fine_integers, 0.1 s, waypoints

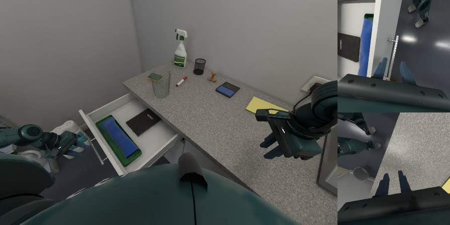R 312 -271 310, 1 0 -100, 100 -2 1, 26. L 298 451 114, 19 -37 -91, -71 59 -39, 36. Base. Head 8 48. Camera 107 11 669, 66 9 -74, 14 -99 0
31232,-27077,31025,22398,21992,151,2561,29820,45117,11422,-12534,27820,-6700,3633,0,0,0,1388,8402

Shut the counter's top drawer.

31212,-27052,31081,22413,21994,62,2561,30015,44902,9701,-12818,27684,-6556,3633,3,-5,1,1388,8409
